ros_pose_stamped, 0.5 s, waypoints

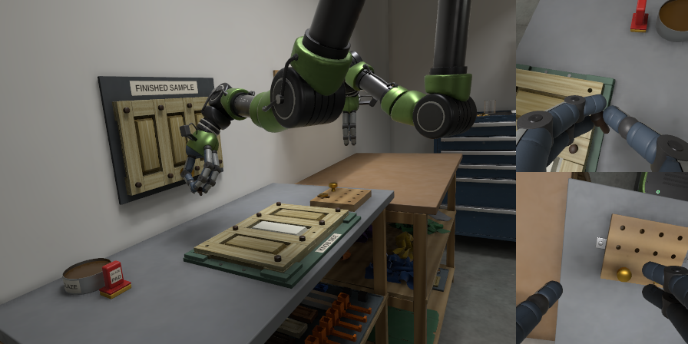R 392 -442 180, 0 1 -100, -26 97 1, 73, tips 0 -46 145, 12 45 147, -12 45 147. L 584 93 141, -27 56 -78, 96 15 -23, 2, tips 0 10 145, 12 -5 145, -12 -14 147. Base. Camera 3 678 320, 56 -81 -19, -83 -55 -9
right_pose: {position: {x: 0.3922, y: -0.4424, z: 0.1798}, orientation: {x: -0.130, y: 0.991, z: 0.004, w: 0.002}}
right_gripper: {position: 0.0734}
right_thumb: {thumb_x: 0.0000, thumb_y: -0.0456, thumb_z: 0.1453}
right_index: {index_x: 0.0115, index_y: 0.0448, index_z: 0.1465}
right_middle: {middle_x: -0.0115, middle_y: 0.0450, middle_z: 0.1467}
left_pose: {position: {x: 0.5845, y: 0.0928, z: 0.1410}, orientation: {x: -0.642, y: -0.692, z: -0.122, w: 0.307}}
left_gripper: {position: 0.0021}
left_thumb: {thumb_x: 0.0000, thumb_y: 0.0097, thumb_z: 0.1453}
left_index: {index_x: 0.0115, index_y: -0.0049, index_z: 0.1449}
left_middle: {middle_x: -0.0115, middle_y: -0.0141, middle_z: 0.1469}
base: {forward: 0.0000, left: 0.0000, turn_left: 0.000}

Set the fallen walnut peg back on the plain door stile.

right_pose: {position: {x: 0.3924, y: -0.4422, z: 0.0918}, orientation: {x: -0.130, y: 0.991, z: 0.004, w: 0.002}}
right_gripper: {position: 0.0738}
right_thumb: {thumb_x: 0.0000, thumb_y: -0.0452, thumb_z: 0.1453}
right_index: {index_x: 0.0115, index_y: 0.0452, index_z: 0.1465}
right_middle: {middle_x: -0.0115, middle_y: 0.0446, middle_z: 0.1462}
left_pose: {position: {x: 0.5847, y: 0.0930, z: 0.0531}, orientation: {x: -0.642, y: -0.692, z: -0.122, w: 0.307}}
left_gripper: {position: 0.0000}
left_thumb: {thumb_x: 0.0000, thumb_y: 0.0064, thumb_z: 0.1441}
left_index: {index_x: 0.0115, index_y: -0.0043, index_z: 0.1447}
left_middle: {middle_x: -0.0115, middle_y: -0.0066, middle_z: 0.1443}
base: {forward: 0.0000, left: 0.0001, turn_left: 0.000}
